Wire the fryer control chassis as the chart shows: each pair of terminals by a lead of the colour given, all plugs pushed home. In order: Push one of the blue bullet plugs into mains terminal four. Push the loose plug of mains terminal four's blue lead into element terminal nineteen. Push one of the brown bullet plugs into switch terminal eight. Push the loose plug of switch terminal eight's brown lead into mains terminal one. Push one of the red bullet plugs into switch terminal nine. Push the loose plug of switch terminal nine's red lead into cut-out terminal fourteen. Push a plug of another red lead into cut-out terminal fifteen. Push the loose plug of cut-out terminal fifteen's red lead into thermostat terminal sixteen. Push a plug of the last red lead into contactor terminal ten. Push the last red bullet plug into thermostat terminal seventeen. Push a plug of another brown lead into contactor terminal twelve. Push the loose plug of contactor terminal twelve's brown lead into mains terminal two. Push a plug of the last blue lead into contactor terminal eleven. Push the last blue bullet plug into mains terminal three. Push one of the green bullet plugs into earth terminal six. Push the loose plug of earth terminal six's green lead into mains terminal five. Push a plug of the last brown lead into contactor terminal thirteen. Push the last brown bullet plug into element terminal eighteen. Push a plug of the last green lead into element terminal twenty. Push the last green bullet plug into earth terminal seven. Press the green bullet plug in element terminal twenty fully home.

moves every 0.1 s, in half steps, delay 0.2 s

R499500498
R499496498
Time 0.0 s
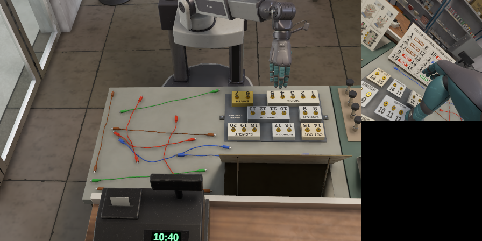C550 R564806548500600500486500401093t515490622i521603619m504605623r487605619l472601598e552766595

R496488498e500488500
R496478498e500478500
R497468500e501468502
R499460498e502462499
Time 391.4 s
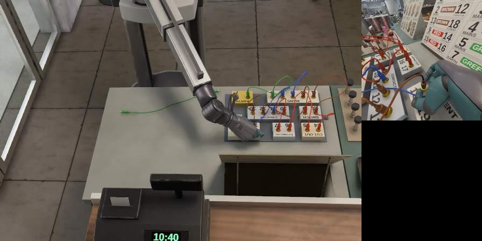C550 R538867534543574551564515425007t519530604i518567605m506535584r491531578l482532568e488820550

Rt497499499i500498500
Rt498501500
R496504498t498500499i500502500r500500499
R487490490500500497500i500503500
R476472481497502497500r500499499
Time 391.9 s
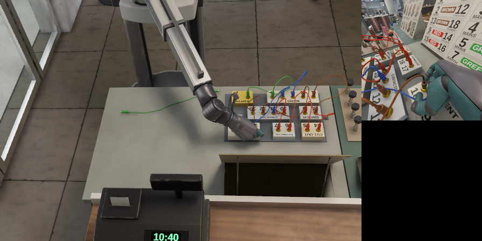C550 R539867535543575551564515424014t517523604i518567605m506536586r491532580l482532570e488820551

R472446476495504494500t498500500r500499499
R474424478492504494500t500501500r500499498
R480410485490502500500t501501500
R488400492488502507500t502502500
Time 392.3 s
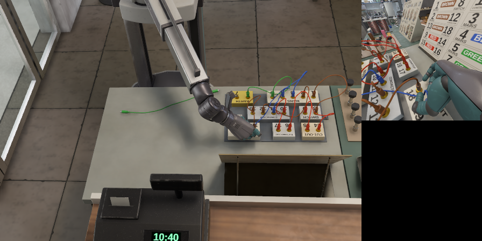C550 R536862532544575549563513423015t515524604i518570605m506536587r491532580l482532570e484815550

R489400499485502513500r500500499
R481404505486504514500
R452434517490508519500
R424470527495512522500
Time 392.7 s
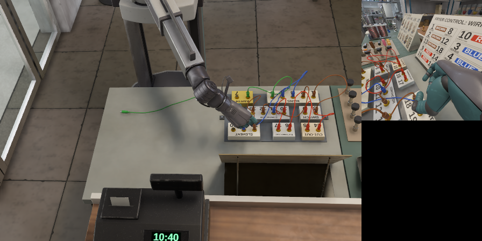C550 R532840529542582539560507421013t516525604i518570605m506536587r491531579l482532570e483795553

R409492531498514523500
R403504534499516527500
R402508535499518530500
R402510535499520530500
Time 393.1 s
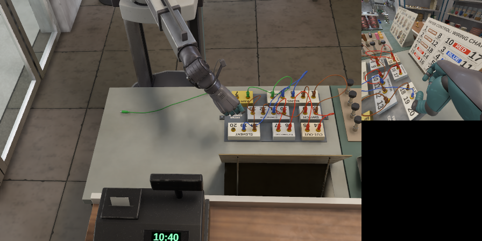C550 R517830534532590531552511415013t517525604i518570605m506536587r491532579l482532570e475782564

R403510534499520530500
R406510534497520531500
R407510532497520531500
R407510532497520531500
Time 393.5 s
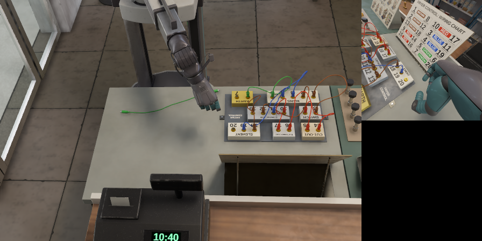C550 R495832542516595526535520408013t517525604i518570605m506536587r491532579l482532570e466779576

R407508532496522532500
R409508531494522531500
R409510531494520531500
R410510533494520531500
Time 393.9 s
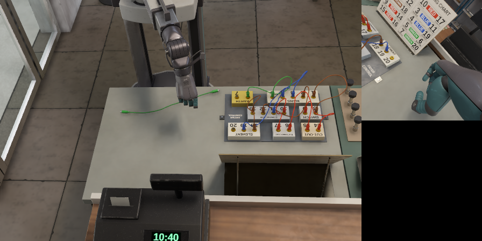C550 R477834548500597523518522404013t517525604i518570605m506536587r491532579l482532570e461778588

R411510527494522531500
R413510520494522531500
R414510509494520531500
R415510501494520531500
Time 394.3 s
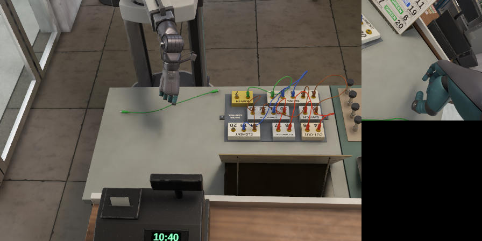C550 R454835556480596519494518402013t517525604i518570605m506536587r491532579l482532570e456780598

R413512499496520532500
R409512500496520532500
R404514504494520531500
R404516509494520531500
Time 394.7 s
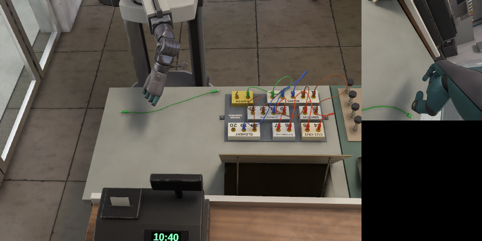C550 R437836557464591519478511403013t517525604i518570605m506536587r491532579l482532570e452784599

R405526517499520530500
R410536526503516529500
R427552537506512526500
R446568547511508522500
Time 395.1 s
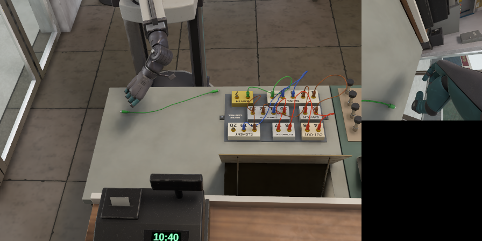C550 R413840560446581523460499408013t517525604i518570605m506536587r491532579l482532570e445793599

R464570551511504519500
R476564549510500515500
R485552538509500508500
R492540525508500504500
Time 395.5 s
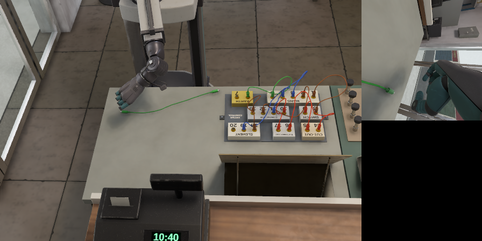C550 R401852570434569531455497411013t517525604i518570605m506536587r491532579l482532570e441807603

R496522511
R500508503
hold
hold
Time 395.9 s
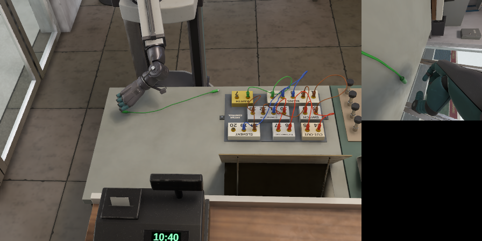C550 R398860576431564534455500411013t517525604i518570605m506536587r491532579l482532570e441815607

R495512497t501501500i500498500
R492526496i500499500
R492538496500498500500t501506498i501494497m500499498r500499497l500500499
R490546498t500501500i500498500m500500501r500500499l500501501
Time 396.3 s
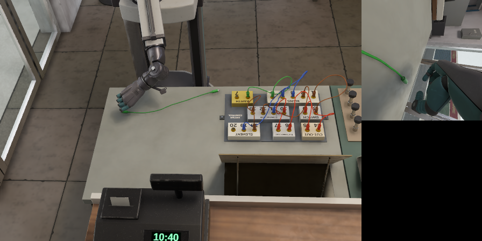C550 R398861576431564534455500411013t517526604i518570605m506536587r491532579l482532570e441816607

R493542498t500501500i500498500m500500501l500501501
R496536498t500507498i501493497m500499498r500499497l501500499
R499524498t500499500i499500500m500501500r500499500l500500501
R499516498t500499501i499502501m500501501
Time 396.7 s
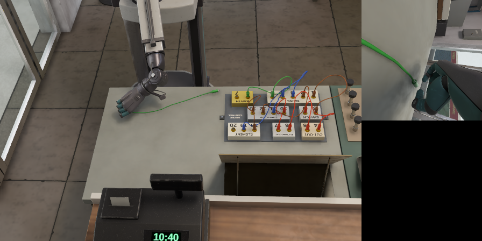C550 R397870576431564534456500410008t518528603i518566605m506536587r491532578l482532570e439824606

R499508498r500500501
Rt500499501
Ri499502501
Ri500503501
